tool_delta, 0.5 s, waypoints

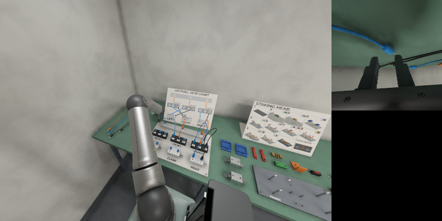R -109 693 841, -28 64 71, -93 0 -37, 25. Base. Head -67 39. Camera 729, 0 63 78, 100 0 0

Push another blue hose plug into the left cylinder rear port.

R508500518500500500500
